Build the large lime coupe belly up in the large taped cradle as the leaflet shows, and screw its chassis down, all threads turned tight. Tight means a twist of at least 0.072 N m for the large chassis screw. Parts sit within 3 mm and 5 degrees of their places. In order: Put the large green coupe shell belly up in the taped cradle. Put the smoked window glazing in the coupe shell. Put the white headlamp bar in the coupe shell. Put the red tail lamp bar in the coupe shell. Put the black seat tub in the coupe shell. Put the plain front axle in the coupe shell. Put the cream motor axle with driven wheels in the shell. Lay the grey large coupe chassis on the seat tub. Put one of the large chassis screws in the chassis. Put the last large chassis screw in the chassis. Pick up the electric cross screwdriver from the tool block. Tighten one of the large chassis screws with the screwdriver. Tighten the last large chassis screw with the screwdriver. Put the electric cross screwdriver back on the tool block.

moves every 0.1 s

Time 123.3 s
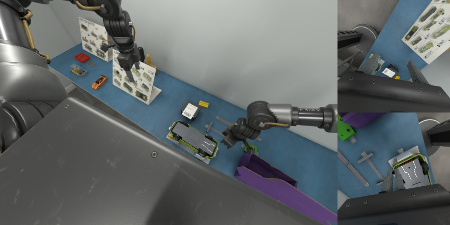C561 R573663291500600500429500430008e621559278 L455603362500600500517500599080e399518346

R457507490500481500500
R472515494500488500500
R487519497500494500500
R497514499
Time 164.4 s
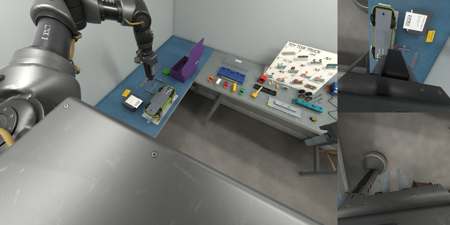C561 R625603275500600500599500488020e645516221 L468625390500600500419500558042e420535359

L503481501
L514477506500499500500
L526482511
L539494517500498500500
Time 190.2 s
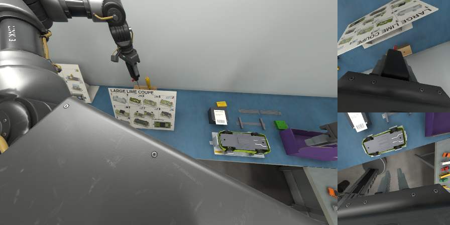C561 R625603275500600500599500488020e645516221 L446618382500600500423500564042e398531350

hold
hold
hold
L500489500500499500500e500491498
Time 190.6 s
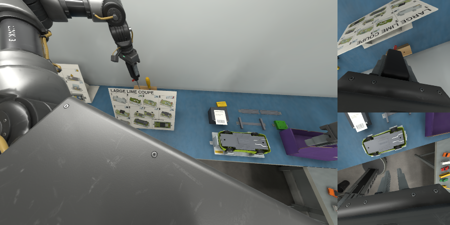C561 R625603275500600500599500488020e645516221 L446618382500600500423500564042e398531350

L498481504500497500500e502484497
L491485517500491500500e504488499
L483498529500485500500e506499503
L479514538500480500500e509509507
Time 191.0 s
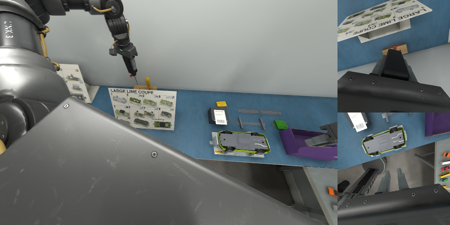C561 R625604275500600500599500488020e645517221 L442614391500600499414500552042e399528350

L478526542501476500500e513516510
L478534541501474500500e515524512
L479536538501474501500
L483536530501478501500
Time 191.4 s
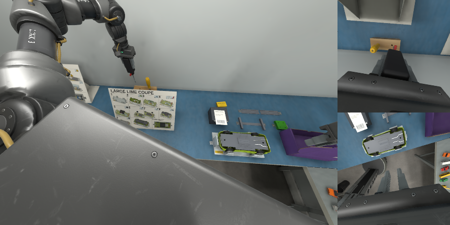C561 R625604275500600500599500488020e645516220 L433628406500600499402500519042e406536354

L487536523501482500500
L493532513501489500500
L497525505501494500500
L500514501
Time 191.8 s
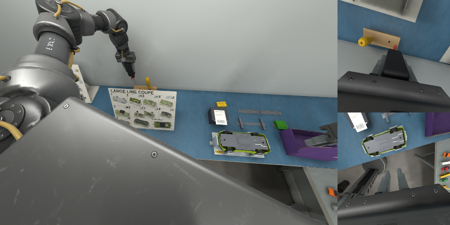C561 R625604275500600500599500488020e645516220 L431640411500600500400500505042e411546357

hold
L500499499
hold
hold
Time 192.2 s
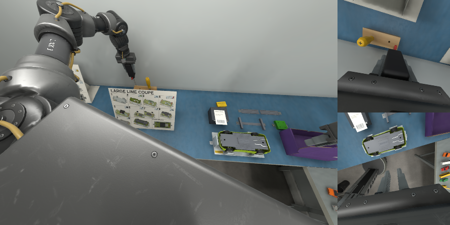C561 R625604275500600500599500488020e645516221 L431641411500600500400500505042e411547358

L501492500
L502487499
L508489498
L514496495
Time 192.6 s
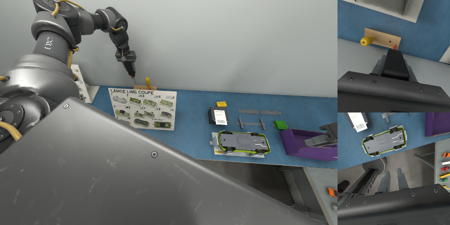C561 R625604275500600500599500488020e645516221 L433638411500600500400500505042e411545357

L512505496
L506509498
L501508499
hold
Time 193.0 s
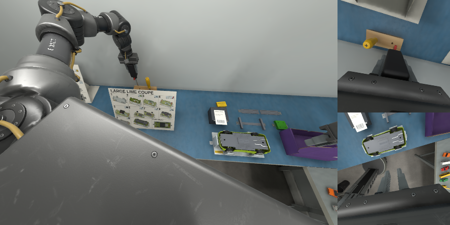C561 R625604275500600500599500488020e645516220 L435641410500600500400500505042e412547358

hold
hold
hold
hold
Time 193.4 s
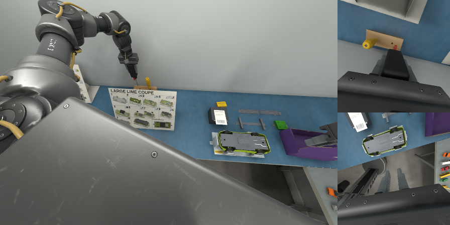C561 R625604275500600500599500488020e645516221 L435641410500600500400500505042e412547358

L505504496
L509510492
L508513492
L503511496
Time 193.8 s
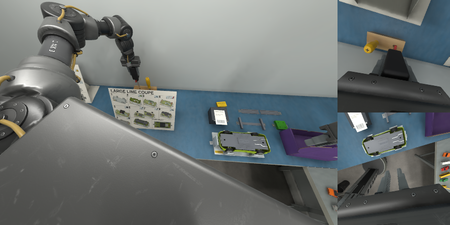C561 R625604275500600500599500488020e645516221 L437645407500600500400500505042e412549358

L500509499
L500508500
L501505500
L500504499
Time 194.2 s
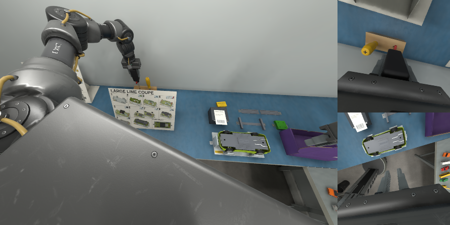C561 R625604275500600500599500488020e645516220 L437649407500600500400500505042e413551358

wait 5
L500498500
hold
hold
hold
L500499500
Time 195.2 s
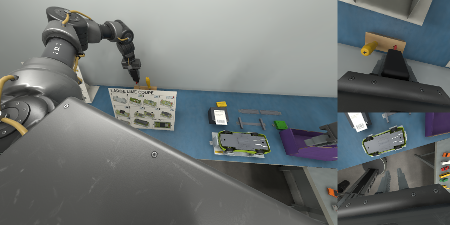C561 R625604275500600500599500488020e645516221 L437649407500600500400500505042e413552358

L500501500
L500504500
L500506500
L500506500
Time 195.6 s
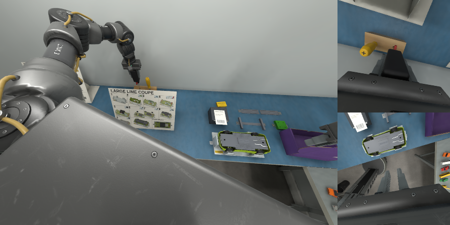C561 R625604275500600500599500488020e645516221 L437651408500600500400500505042e413553358

L500504500
L500502500
hold
hold
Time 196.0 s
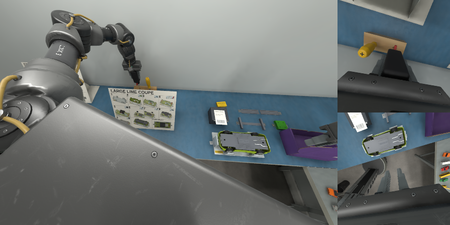C561 R625604275500600500599500488020e645516221 L437652408500600500400500505042e414554358

hold
L500512500e504504501
L500524500
L500525500
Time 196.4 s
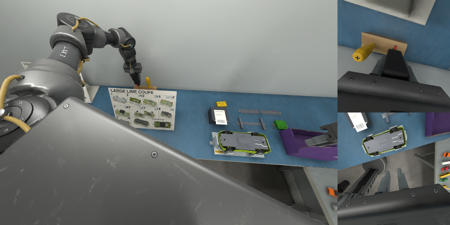C561 R625603275500600500599500488020e645516221 L437658408500600500400500505042e416556359

L500516500
L500509500
L500505500
L501501500
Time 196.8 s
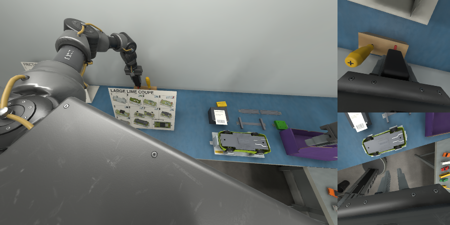C561 R625603275500600500599500488020e645516221 L437662408500600500400500505042e418560359

hold
hold
L500499500
hold
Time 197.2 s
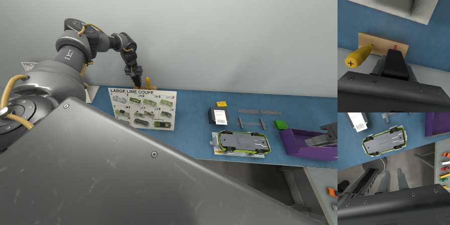C561 R625603275500600500599500488020e645516220 L437662408500600500400500505042e418560359

L500500500500500500520
hold
hold
hold
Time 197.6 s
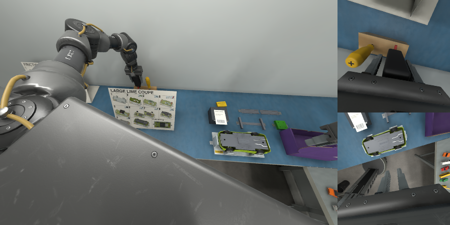C561 R625603275500600500599500488020e645516221 L437662408500600500400500505062e418560359

R498505503500500500540 L499494500
R496515508500500500540 L499483500
R493527514500499500540 L500469500
R491538519500499500540 L501458500
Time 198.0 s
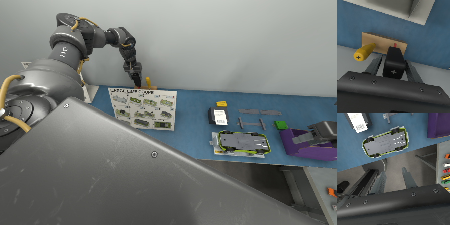C561 R623611279500600499599500488051e645519225 L437654408500600500400500505062e416556359

R489545523500499500540 L501450499500503500500e488466497
R488550525501499500530 L502446496500509500500
R488551526501499500500e496537538 L504448488500519500500
R488553526501499500500 L509452477499530500500
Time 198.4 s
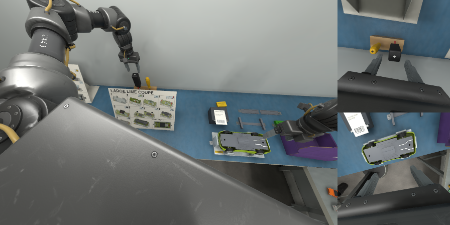C561 R618631289500600499599500489088e644530241 L438633405500600501403500523062e409542357

R488552524501499500500 L512458466499539500500
R490549521 L515465460499543500500
R492544515501499500500 L516471457499546500500e483477488
R496534509 L517474457499547500500e488479490
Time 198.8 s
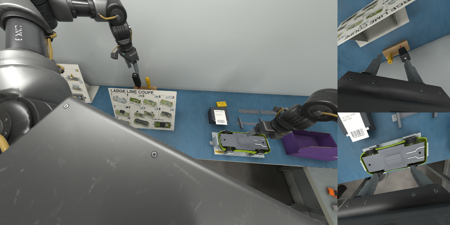C561 R614650297500600499600500491088e641544253 L444620389500600501432500574062e401532352

R499523504 L517474456499547500500e492480491
R500510501 L518474455499547500500e492481491
L517475455499544500500
L516476457500539500500
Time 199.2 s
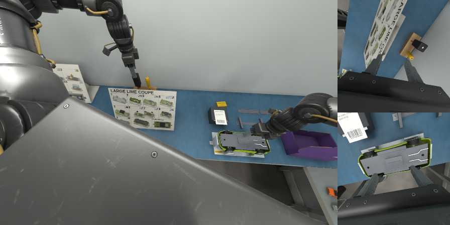C561 R614654297500600500600500491088e640549255 L451609372500600501488499599062e398524348

L514479463499531500500
L511483470499523500500e503485496
L508490481499514500500e504486497
L504496491
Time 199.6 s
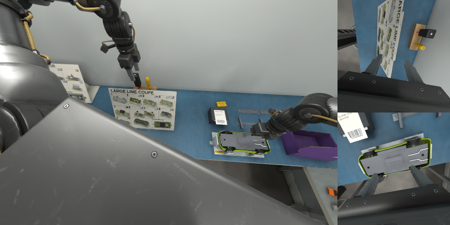C561 R614654297500600500600500491088e640549255 L455604362500600501516499599062e398519346

hold
L500500500
hold
hold
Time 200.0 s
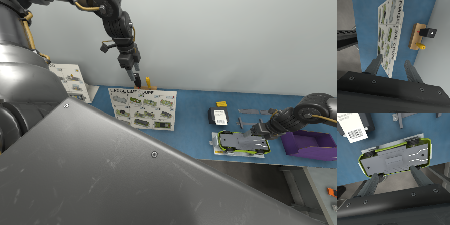C561 R614654297500600500600500491088e640549255 L455604361500600500516500599062e398518346

hold
R500500500
R500500501
hold
hold
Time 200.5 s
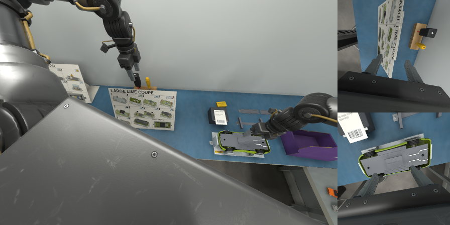C561 R614655298500600500600500491088e640549256 L455604361500600500516500599062e398518346

hold
R501514499500499499500e500515499 Le500501500
R501528498e499527500
R501534498
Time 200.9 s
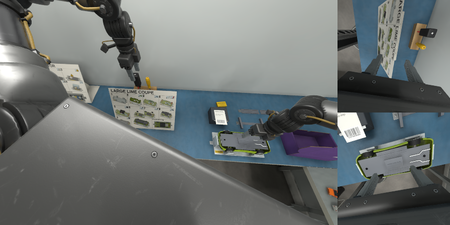C561 R614660297500600500600500492088e640554256 L455604361500600500516500599062e398518346

R501528500
R500524500
R500521500
R500519500
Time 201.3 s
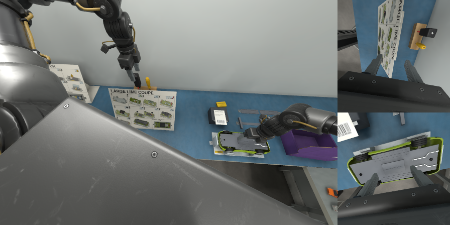C561 R614671297500600500600500492088e638562257 L455604361500600500516500599062e398518346

R500517499
R500515500
R500512500
R500509500
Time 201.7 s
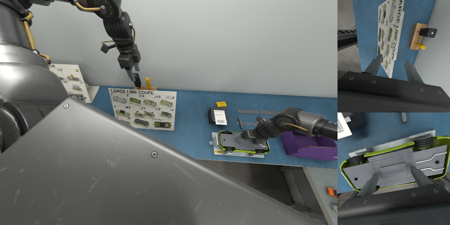C561 R614677297500600500600499492088e636566258 L455604361500600500516500599062e398518346

R500506500
R500503500
hold
hold
R500500500500500500460
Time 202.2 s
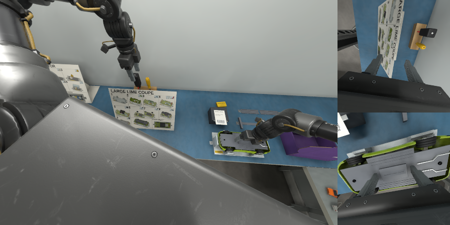C561 R614679297501600500600499492088e636568258 L455604361500600500516500599062e398518346

R500500500500500500460
R500500500500500500460
R500499500500500500460
R500499500500500500490
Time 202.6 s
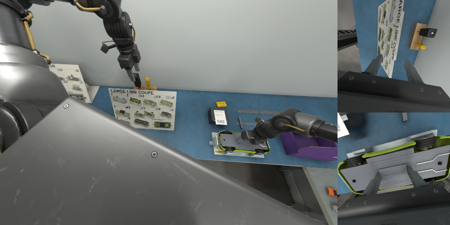C561 R614679297501600500600499492071e636568258 L455604361500600500516500599062e398518346

R500499500500500500490
R500499500500499500490
R500499500500497500500
hold
R500499500500497500500
R500499500500498500517
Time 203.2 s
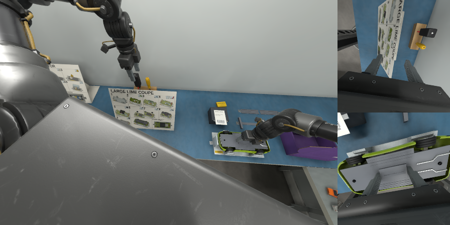C561 R614679297501600500600499494071e636567258 L455604361500600500516500599062e398518346

hold
hold
hold
hold
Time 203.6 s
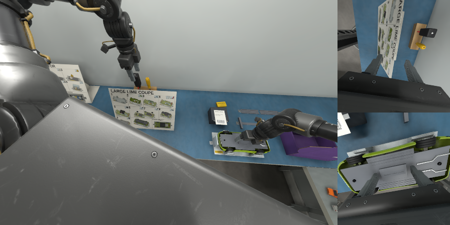C561 R614678298501600500600499495088e636567258 L455604361500600500516500599062e398518346

hold
R500497500
R500492500
R500481500
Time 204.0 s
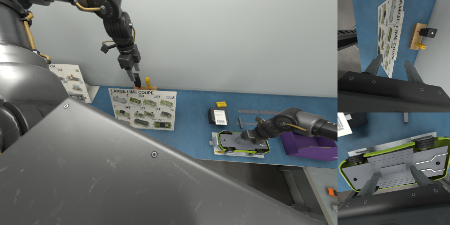C561 R614676298501600500600499495088e636566258 L455604361500600500516500599062e398518346

R500470500
R500460500
R499454499e507467494
R499455499e506467494
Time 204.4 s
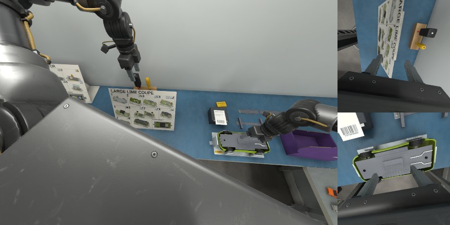C561 R614660297501600500600499495088e639557255 L455604361500600500516500599062e398519346

R500461500
R500474500
hold
R500498499
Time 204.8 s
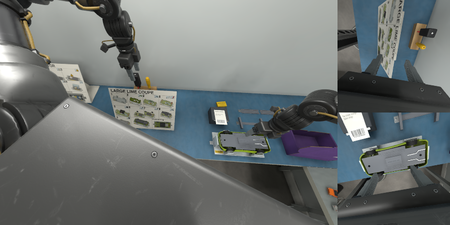C561 R614650298501600500600499495088e641548254 L455603361500600500516500599062e398518346

hold
hold
hold
hold
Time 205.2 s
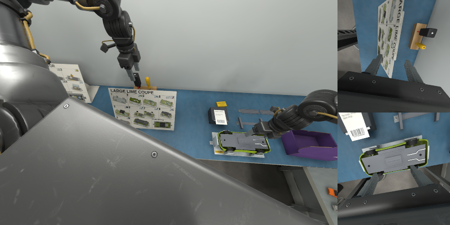C561 R614650297501600500600499495088e641548254 L455603361500600500516500599062e398518346

R500500500
hold
hold
hold
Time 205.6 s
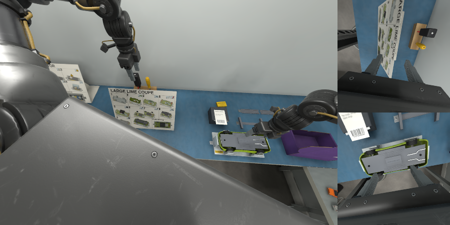C561 R614651297501600500600499495088e640548254 L455603361500600500516500599062e398518346

done
